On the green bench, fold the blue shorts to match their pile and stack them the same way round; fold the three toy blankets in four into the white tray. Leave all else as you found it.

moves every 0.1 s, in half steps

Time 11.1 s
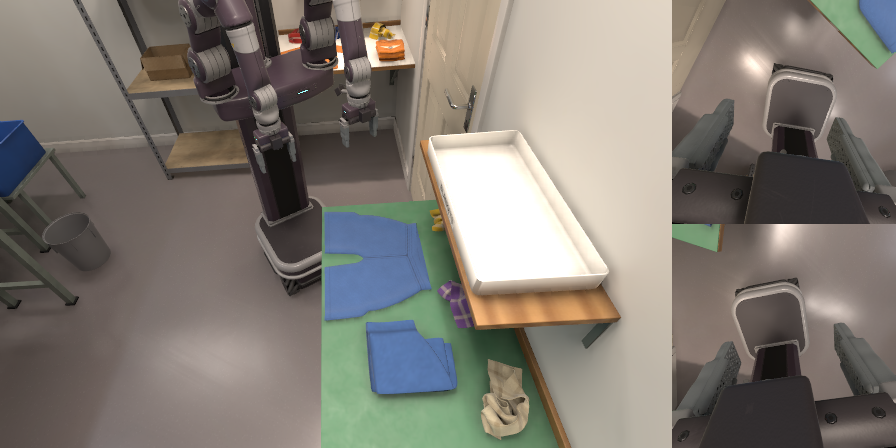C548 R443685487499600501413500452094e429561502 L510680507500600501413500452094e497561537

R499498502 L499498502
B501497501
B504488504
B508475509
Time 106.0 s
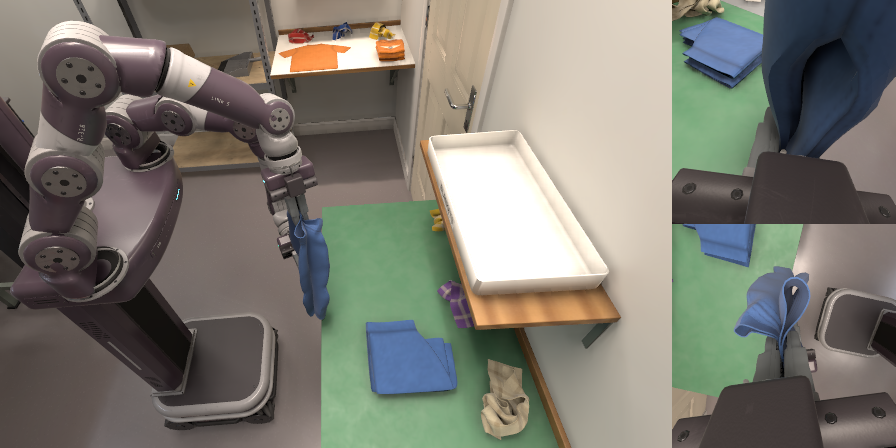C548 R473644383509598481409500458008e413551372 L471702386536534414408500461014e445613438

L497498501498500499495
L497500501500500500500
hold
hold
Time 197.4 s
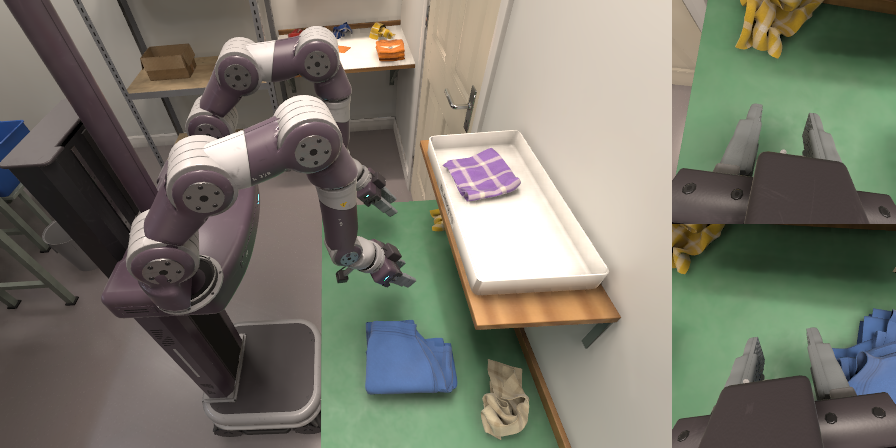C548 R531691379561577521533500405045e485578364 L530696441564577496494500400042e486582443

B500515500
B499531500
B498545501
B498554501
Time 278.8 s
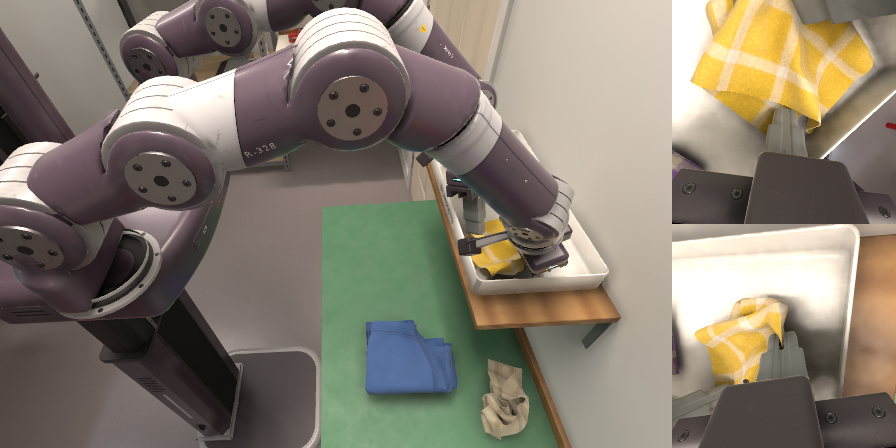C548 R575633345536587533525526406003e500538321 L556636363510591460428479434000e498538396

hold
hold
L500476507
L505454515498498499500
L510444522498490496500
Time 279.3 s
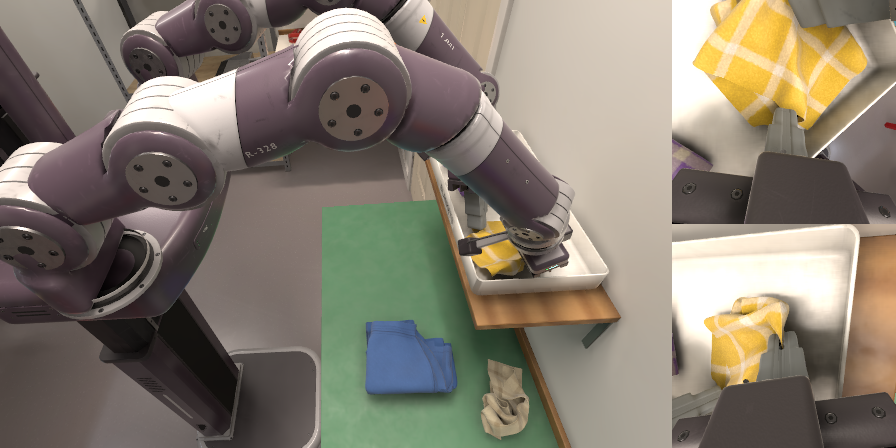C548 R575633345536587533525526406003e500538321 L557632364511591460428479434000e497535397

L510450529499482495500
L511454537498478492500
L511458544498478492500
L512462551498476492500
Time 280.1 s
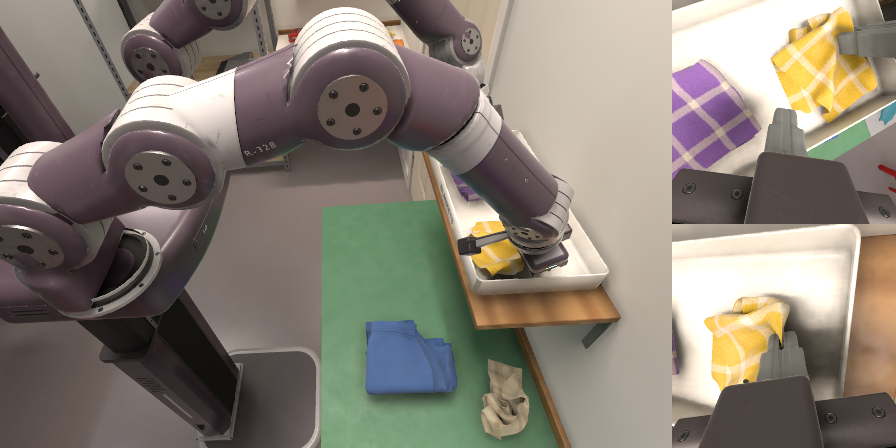C548 R575633345536587533525525406003e500538321 L562618379529588462445483418000e492522405

L497500498
R497492498 L496494502
R494458494498502496500 L490470520499496490500
R493422489494502494500 L482446538495492481500
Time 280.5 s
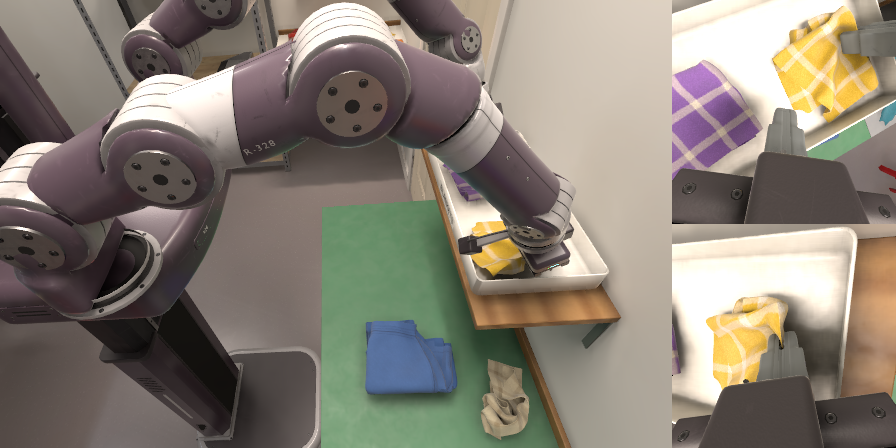C548 R575632344536587533524525406003e499535321 L562618379529588462445483418000e490520405

R488406488491504492500 L472446546494492475500
R483408493492506490500 L468460546493492473500
R485410498493508484500 L465478540494492471500
R487412502494510478500 L464488537495490469500
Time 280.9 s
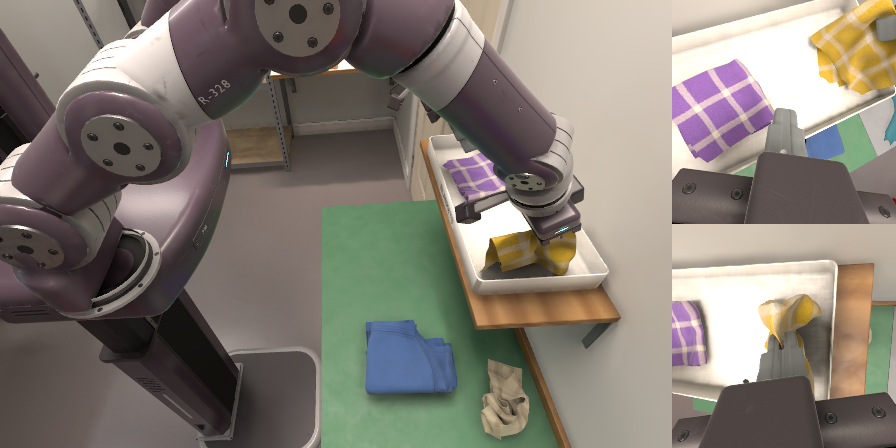C548 R573611343546585526522518404003e492519322 L556608389549577461448490415000e482510411

R488418505494510475500 L461494535493490468500e477490519
R483426509494510475500 L457492533493490468500e485490521
R479446508494512478500e473472510 L460492528496492472500e490498517
R478466506495512481500 L463494522496496475500
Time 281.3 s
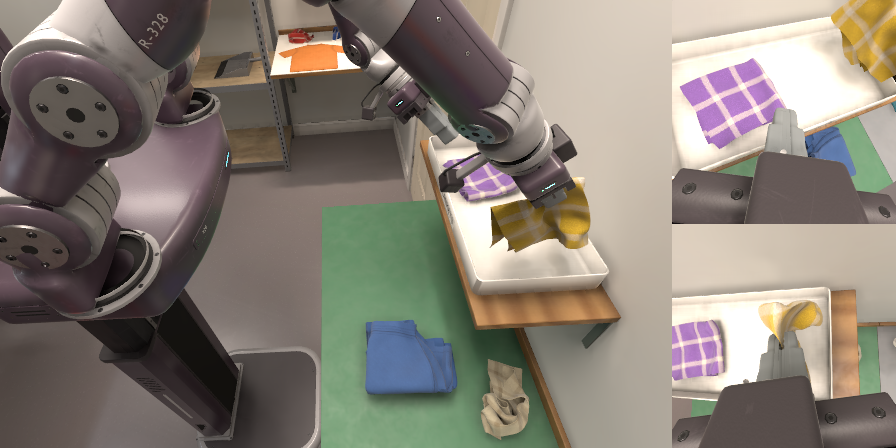C548 R571596344561577519517510402003e482508325 L548606395567563462453497412000e477507415

R473480503493512484500 L465496516496498479510
R457488505495516485500 L460500516494502483507
R441496505495520485500 L452504514493506484500
R427498506495524485500 L445508514492510486505
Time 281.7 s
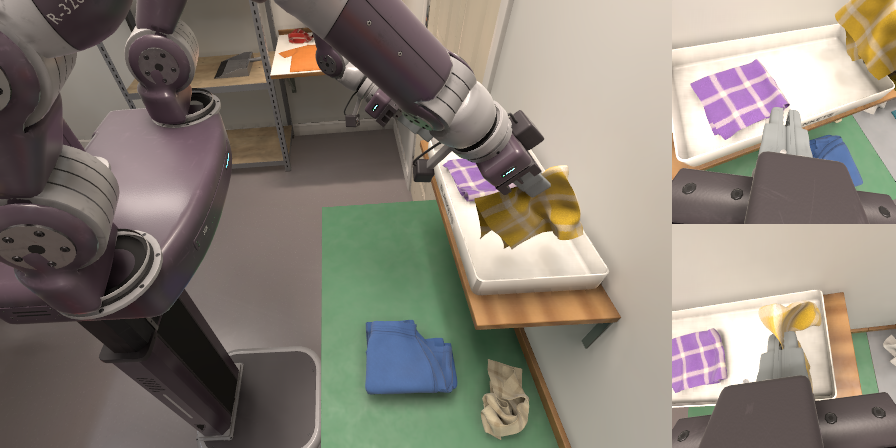C548 R564593345571569508507505400003e470509327 L540606399575552459452500412004e477510420

R414498507494526483500 L440516515490510485500
R411500510494528483500 L438520514489510484500
R417502511495528485500 L439522508490510482500
R426504512496530495500 L442522503492510486505
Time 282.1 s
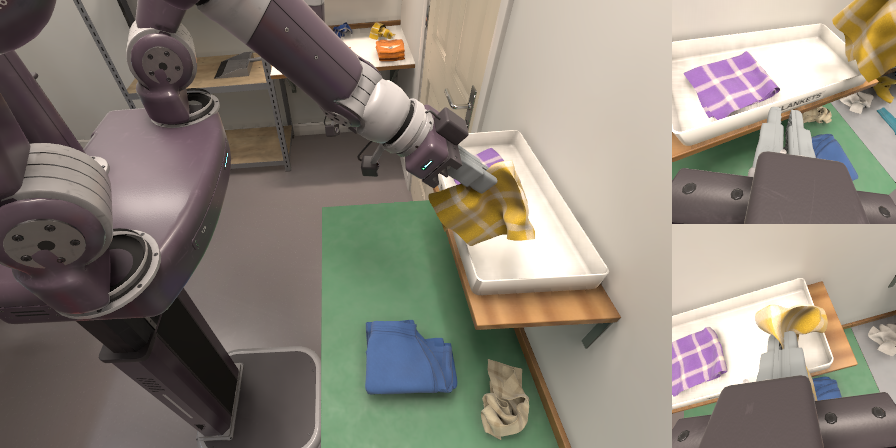C548 R547592348580560492488501401003e456509331 L527610402577540450446500416008e479518430

R430512512500530507500 L446526501494510490500
R435520515504530516500 L449526500495510492500
R437528516507530520500 L450528498494510494500
R440532515508530521500 L450528498494510494505
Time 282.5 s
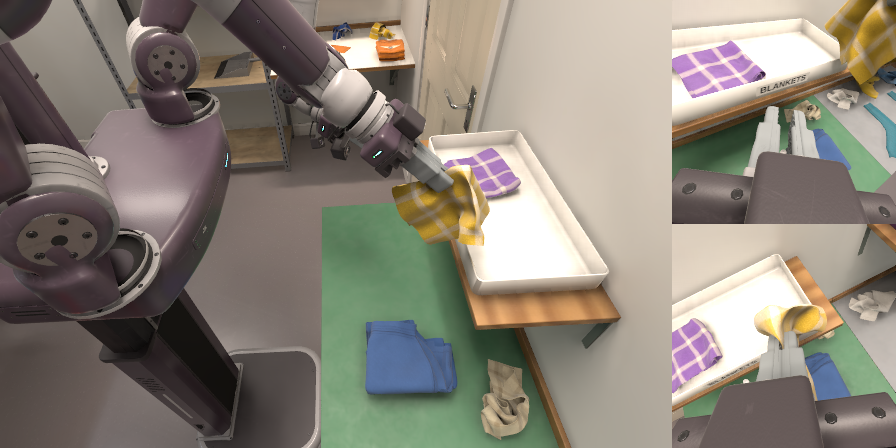C548 R534595351572566476468501405003e453506337 L517615402576533443440500420013e480528439

R445534514508530521500 L450530498496508495500
R456534511508530521500 L453530498497508493500
R466534506508528521500 L456530495495508492500
R477532503511526521500 L458530492494510494505
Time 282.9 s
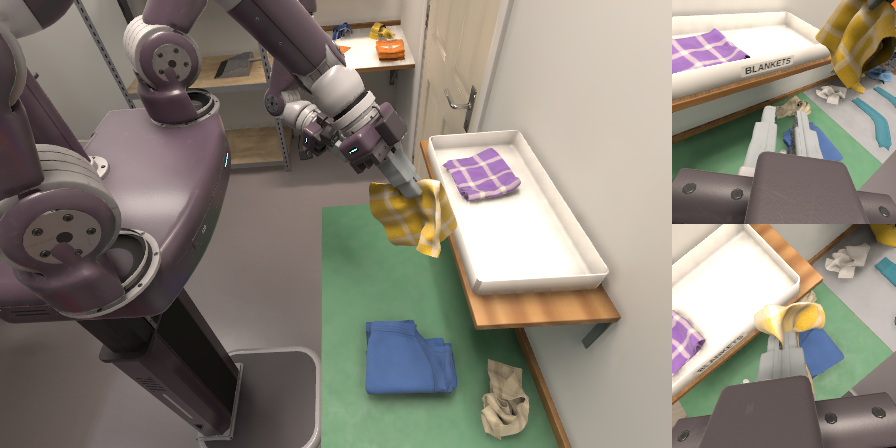C548 R525601354556576467448501414003e456507342 L507622402574527438436500423018e479540448

R486528501514526520500 L457532486496510495500
R492524498517524519500 L459530478496510495504
R495522497518524520500 L461530468494510494500
R498522496518524520500 L462530461494510494503
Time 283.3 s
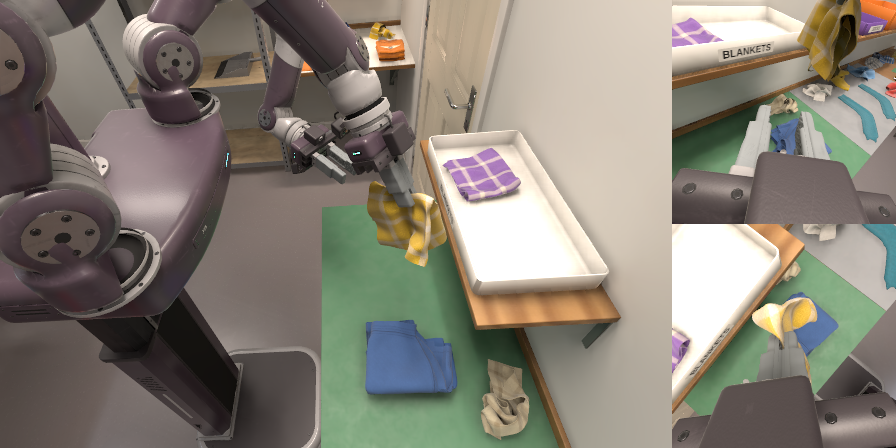C548 R523607354538587467434501425003e461508343 L499628398570521432430500428027e477552453

R502522497517524519500 L464532455496510495500
R504516498514518515500 L473526463498508496500
R501508498 L484512479
hold
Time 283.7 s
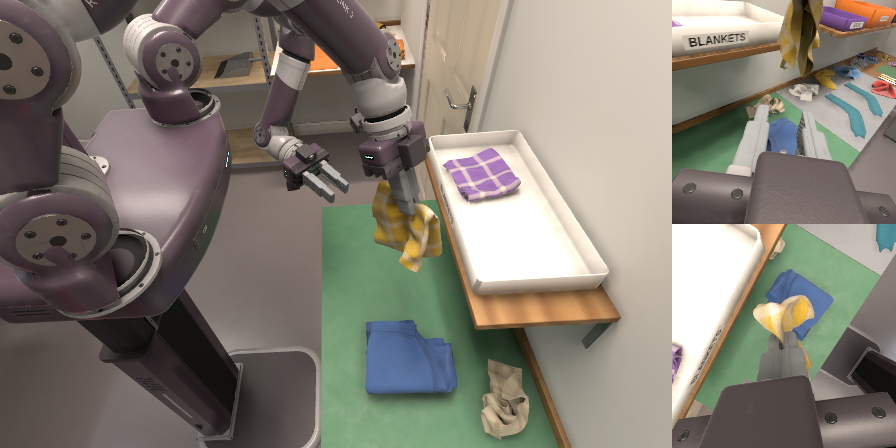C548 R524611354524593472425500434003e467510343 L494633392567517428427500432030e479561451

R495498497 L496498500500500500500
hold
R498498496500502500500
L499498497
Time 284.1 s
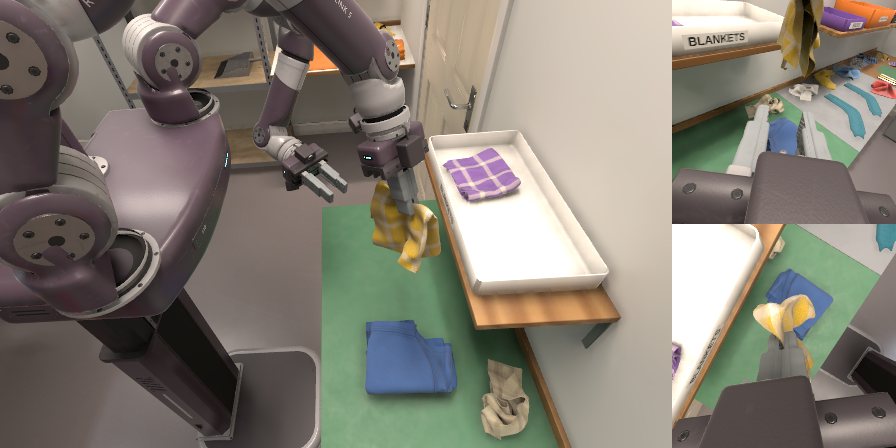C548 R523611354524593472425500434003e467510343 L494633392567517428427500432030e478561452

hold
L498498496
R497498498
R496498495 L497498493
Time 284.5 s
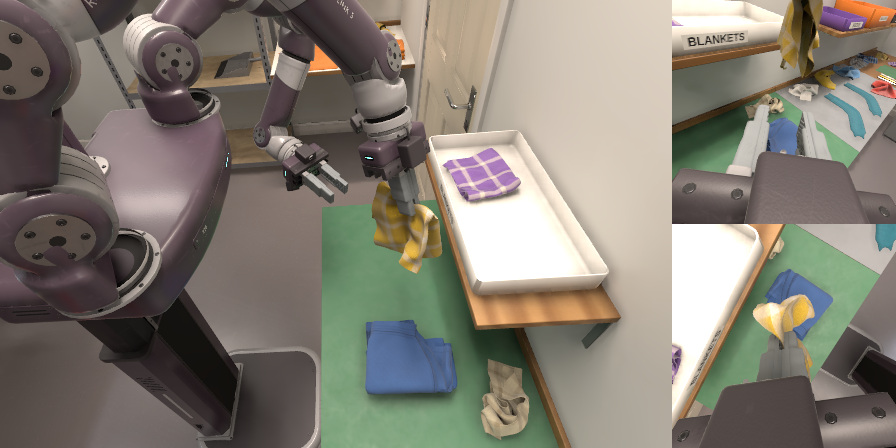C548 R524611354524593472424500435003e467510343 L494633391567517428427500432030e478561452

hold
hold
hold
hold
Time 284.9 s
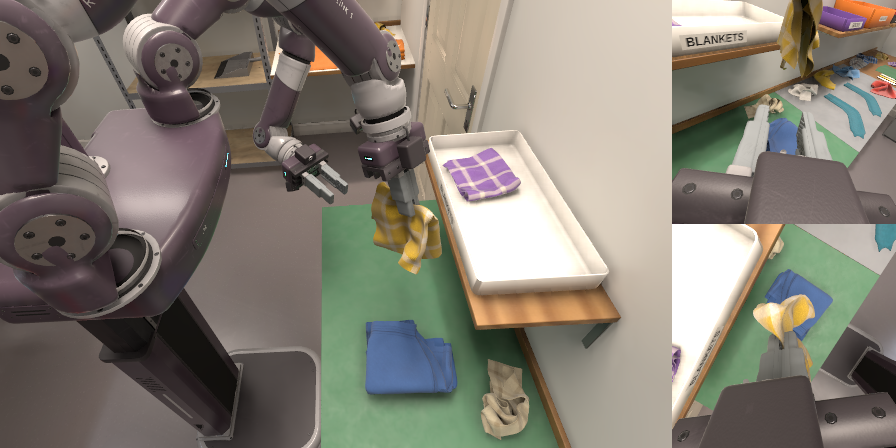C548 R524611354524593471424500435003e467510343 L494633391567517428427500432030e479562451

hold
hold
hold
hold
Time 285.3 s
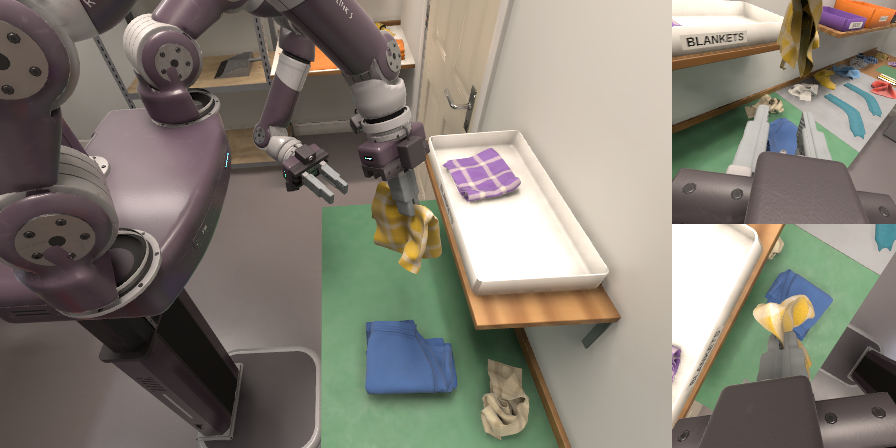C548 R524611354524593471424500435003e467510343 L494633391567517428427500432030e479562451

hold
hold
hold
hold
B500503500
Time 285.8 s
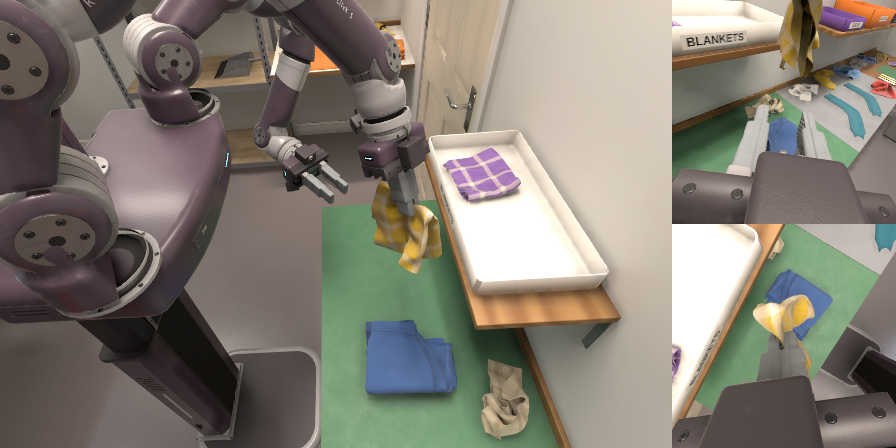C548 R524611354524593471424500435003e467510343 L494633391567517428427500432030e479562451

B500512500
B499525500
B498539500
B498549500
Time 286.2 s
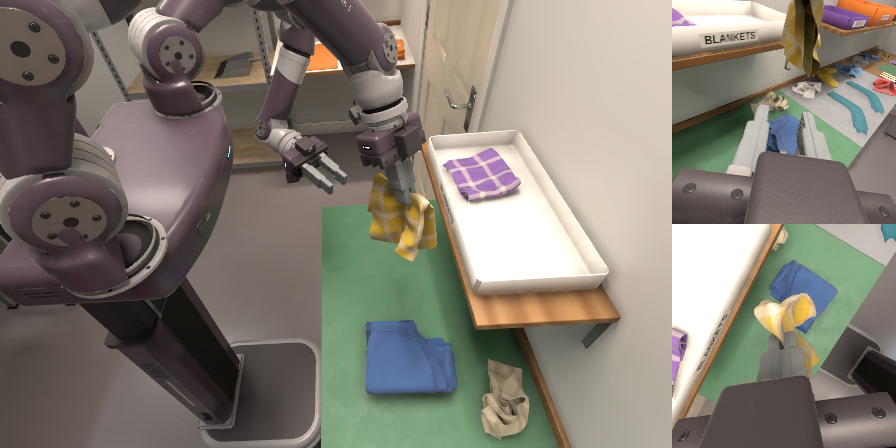C548 R523611364524593472424500435003e466510352 L494633401567518428427500432030e478562460

B498555499
B498556499
B498553499
L499498490 B499547500
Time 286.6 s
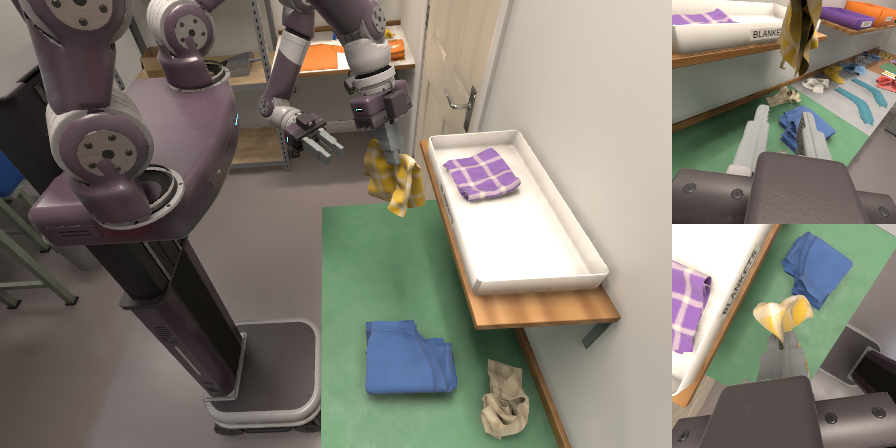C548 R522611389524593471424499435003e465510374 L492633426567517428427500432030e477561483

B499537500
B499523500
B499509500
hold
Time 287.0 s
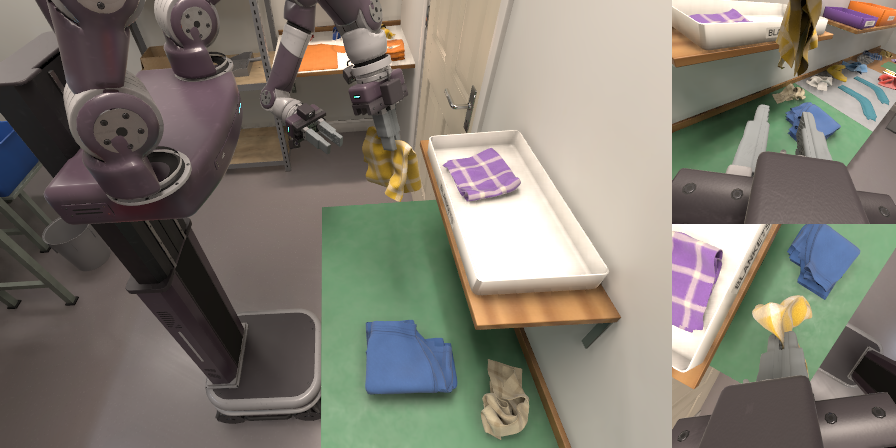C548 R521611397524593471424499435003e464510385 L492633434567517428427500432030e478562493

hold
hold
hold
hold
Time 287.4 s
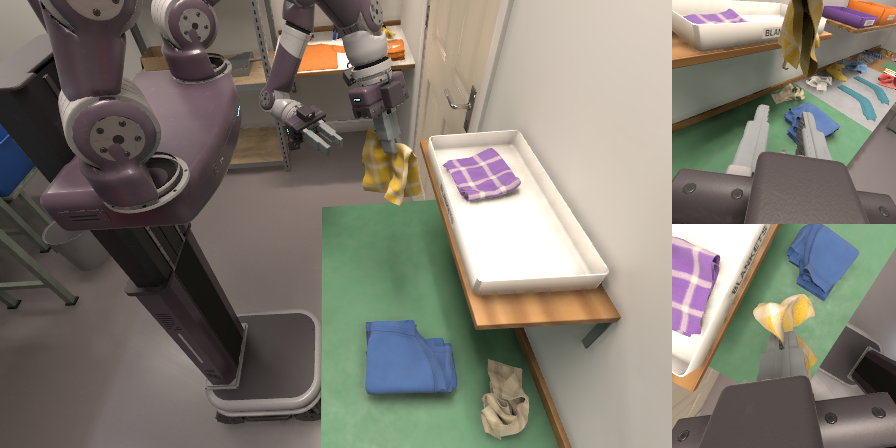C548 R522611395524593472424500435003e464510385 L492633433567517428427500432030e477562493

hold
hold
hold
hold
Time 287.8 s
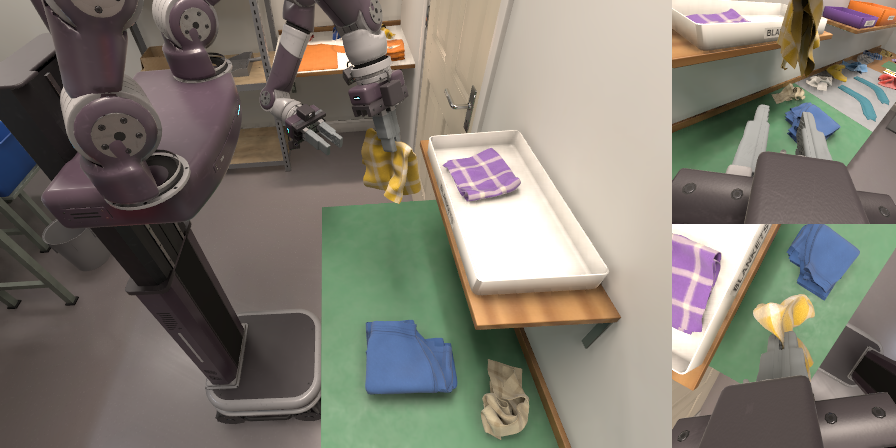C548 R521611396524593471424500435003e464510385 L492633433567517428427500432030e477562493

hold
hold
hold
hold
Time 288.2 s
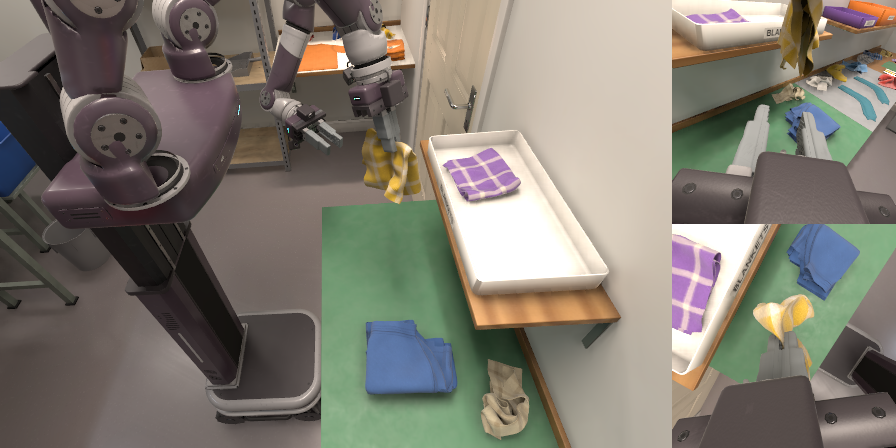C548 R521611396524593471424500435003e464510385 L492633433567517428427500432030e477562493

hold
hold
hold
hold
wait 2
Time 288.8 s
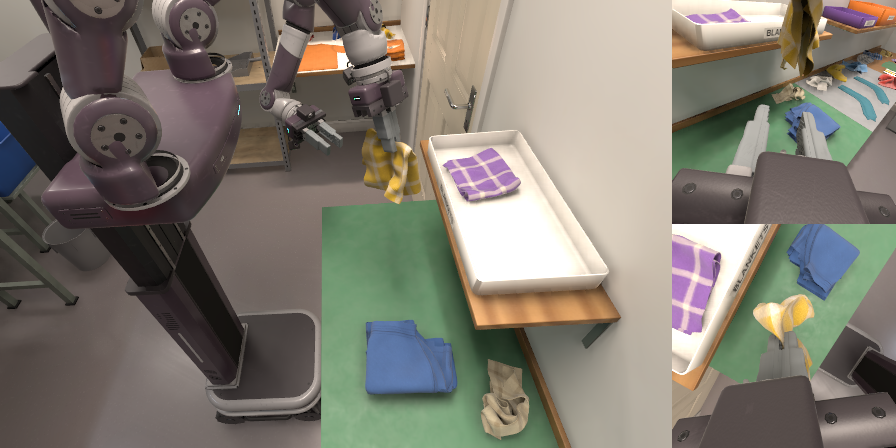C548 R521611396524593471424500435003e464510385 L492633433567517428427500432030e477562493

hold
hold
L514490473498490499503
L530482450497480498504
L538480436498474496500
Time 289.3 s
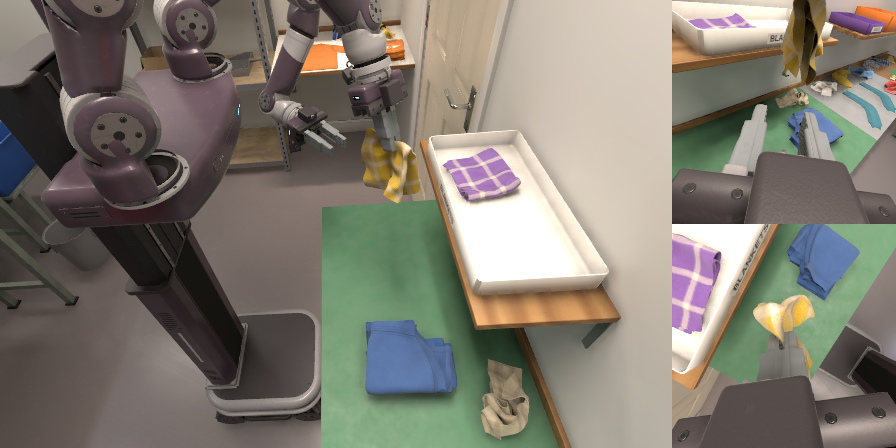C548 R521611396524593471424499435003e464510385 L495632429572516432431499427034e483562483

L538482436499472497500
L533480436499472497500e515490298
L529478443498474496500e476474309
L515482463498484496500e466478377
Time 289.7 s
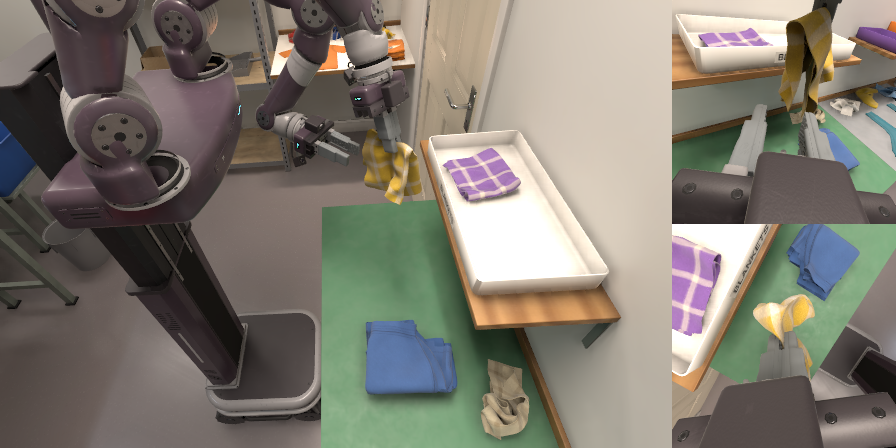C548 R522611395524593471424499435003e465510385 L503629417583515446445500416034e487560445

L504490486499492497503
hold
hold
hold
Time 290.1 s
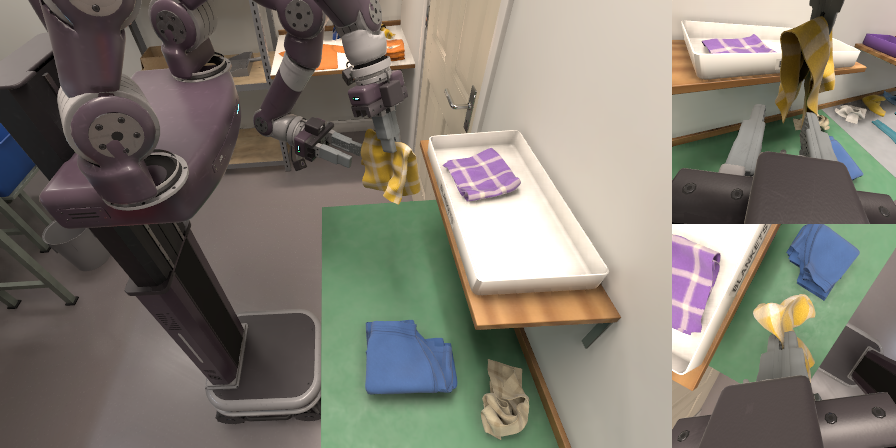C548 R521611396524593472424500435003e465510385 L504628415585514449448501414037e484558438

hold
hold
hold
hold
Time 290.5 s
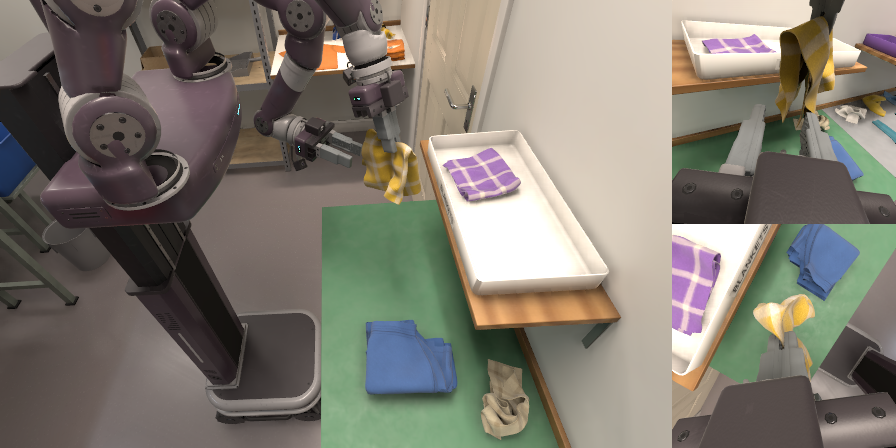C548 R521611396524593472424500435003e465510385 L504628415585514449448501414037e484558438

hold
hold
hold
L499498502
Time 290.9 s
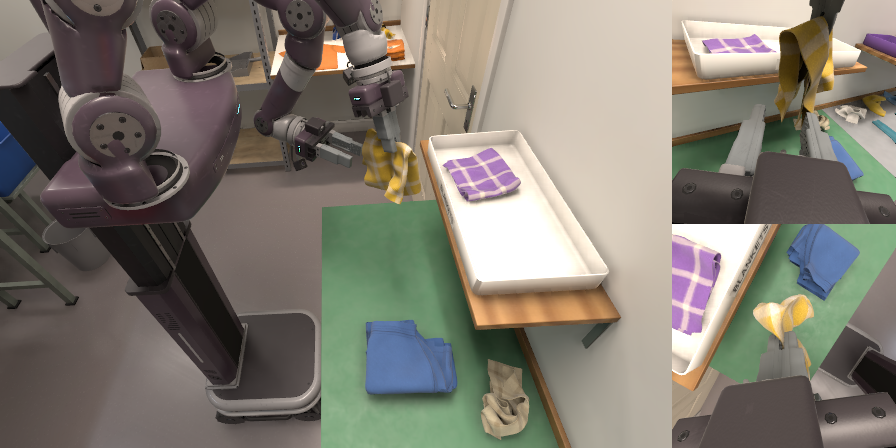C548 R522611396524593471424500435003e465510385 L504628416585514449448501414037e484558438

hold
hold
hold
L499500497498500499497
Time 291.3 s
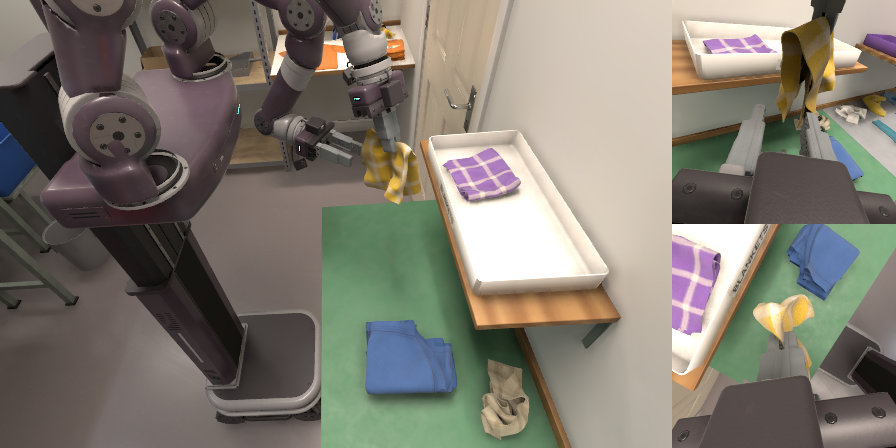C548 R521611396524593471424500435003e465510385 L504628416585514449448501414037e484558439

L513502489
L528504480500500500500e490486482
L537504473e485482477
Re498502499 L534504474e483484481
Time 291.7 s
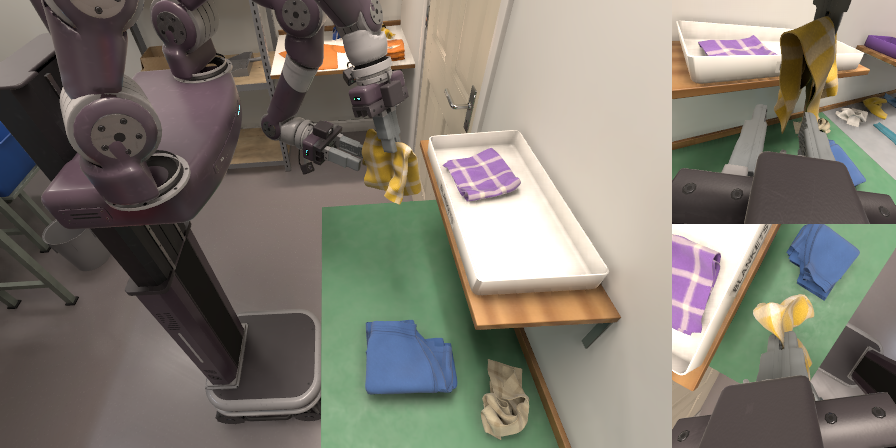C548 R522611396524593471424500435003e464510385 L509629413585514449448500414034e483557436

L519502483
hold
L498498499
L497498501500500500484
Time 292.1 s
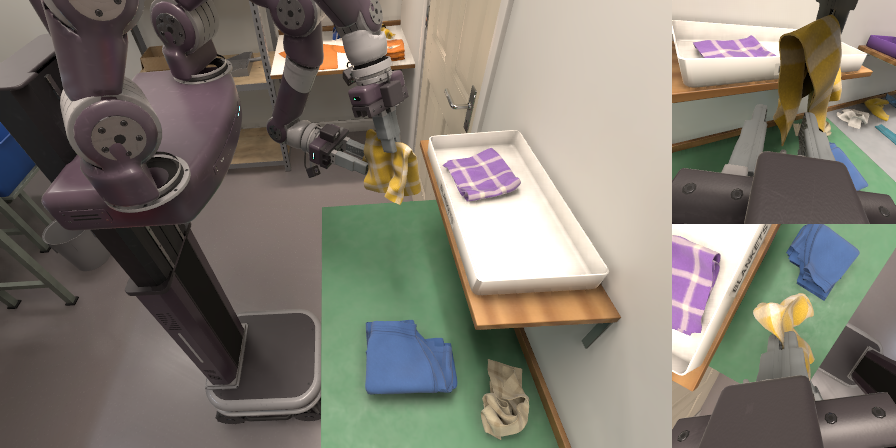C548 R521611396524593472424500435003e464510385 L512630411585514449448500414034e482556434

hold
L498498499
hold
L498498499
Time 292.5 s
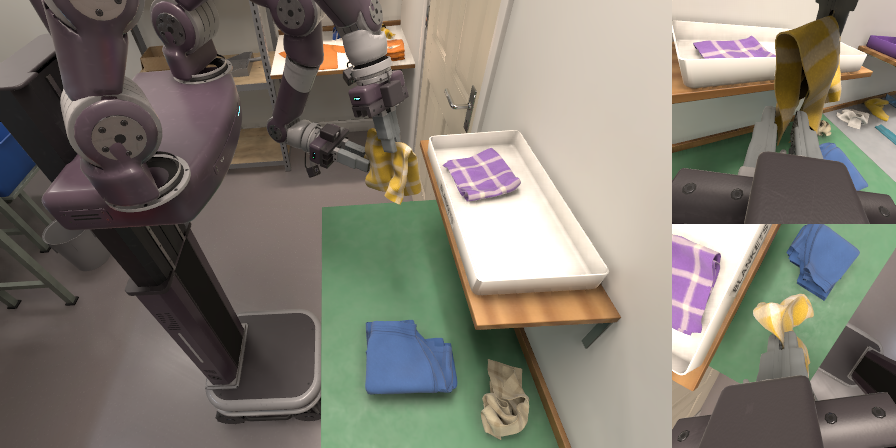C548 R521611396524593471424500435003e464510385 L512629410585514449448500414018e482556434

L497498501500500500482
hold
R497498501
hold
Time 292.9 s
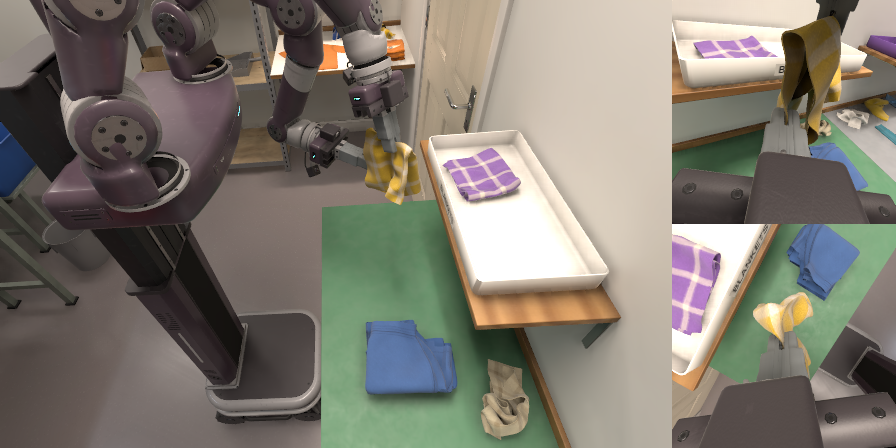C548 R521611396524593471424500435003e464510385 L512629411585514449448500414002e482556435

hold
hold
hold
hold
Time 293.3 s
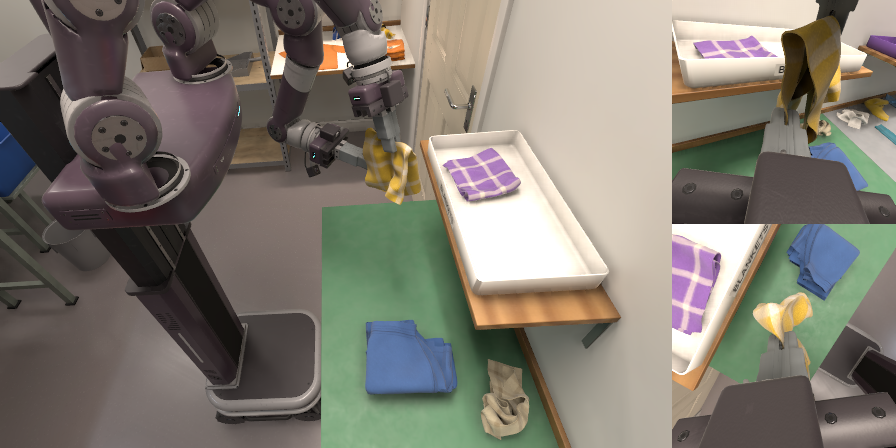C548 R521611396524593471424500435003e464510385 L512629411585514449448500414002e482556435

hold
hold
hold
hold
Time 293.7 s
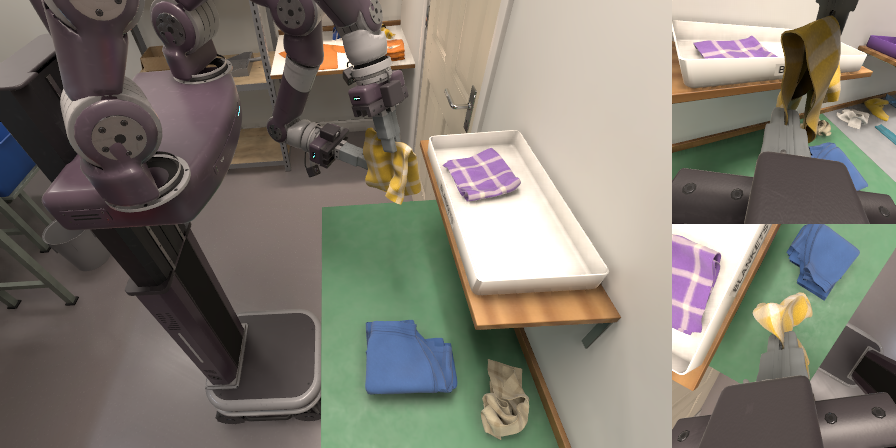C548 R521611396524593471424500435003e464510385 L512629411585514449448500414002e482556435

hold
hold
R495504501503494502500 L493494512506512506500
R492510502508488502500 L488486523512524512500
R491514504510484503500 L486480531514530515500
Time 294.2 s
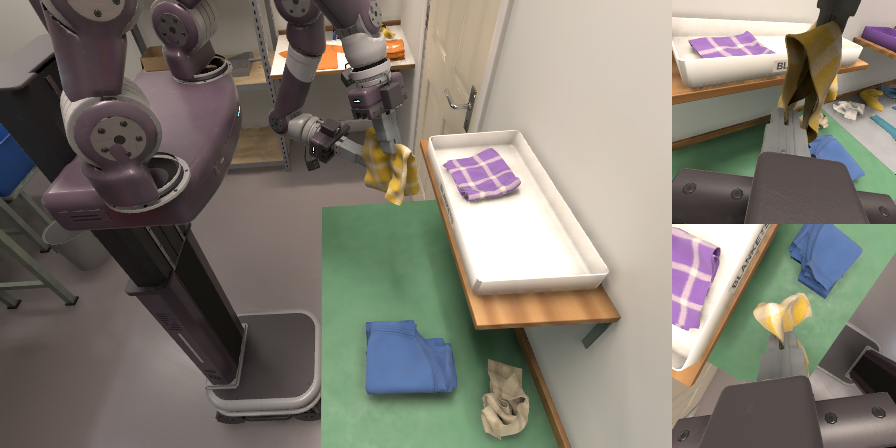C548 R521612396524594475427501432003e464510384 L511628413580519443442501418002e483551443

R490514506511484504500 L483480532514530515500
R488514505511484504500 L484478530514532515500
R486512504511484504500 L485476526516532516500
R487512502510482503500 L486474524518532517500
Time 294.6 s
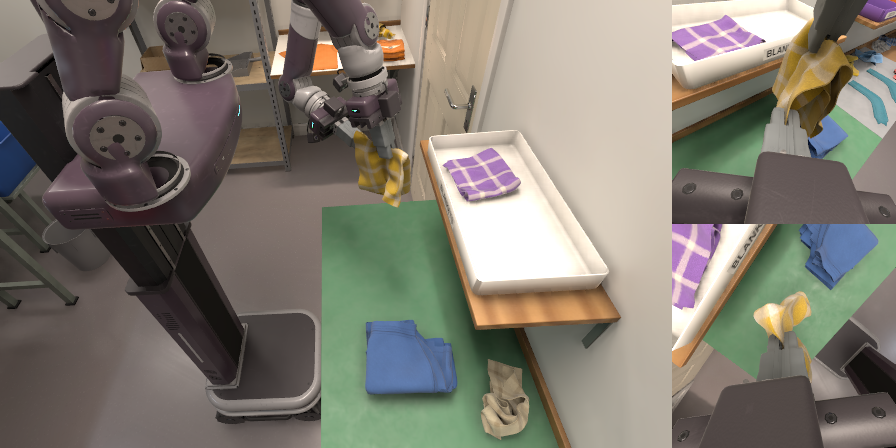C548 R519615397524596485436504424003e464509382 L509624419564533431426501433002e482537461

R486512504509482505500 L486474524519530516500
R485510505509482505500 L487472525520530514500
R487510506509482505500 L487470525521530512500
R486512508509482505500 L490468524521528512500
